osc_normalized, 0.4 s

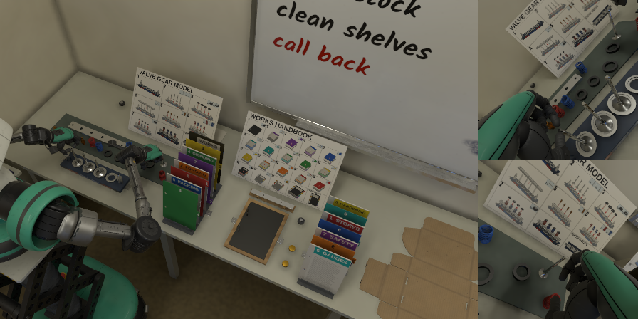R 528 -165 110, 4 1 -100, 100 -7 4, 16, tips 17 25 107, 17 68 108, 6 43 74, -10 40 66, -21 39 60. L 433 161 111, 7 -1 -100, -97 23 -7, 4, tips 18 -31 106, 19 -56 107, 7 -45 63, -10 -43 56, -22 -42 51. Base. Camera -273 -937 1576, 54 25 -80, 46 -89 3

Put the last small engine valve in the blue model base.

[0.378, -0.025, 0.013, -0.007, -0.044, -0.205, 0.68, 0.000, 0.000, 0.000, 0.000, 0.000, 0.000, 0.000, 0.000, 0.000, 0.000, 0.000, 0.000, 0.000, 0.000, 0.000, 0.186, 0.080, 0.049, 0.006, 0.053, -0.233, 0.43, -0.013, 0.068, 0.002, -0.013, -0.091, 0.001, 0.000, 0.004, 0.053, 0.001, 0.010, 0.036, -0.004, 0.011, 0.031, 0.000, 0.000, 0.000]
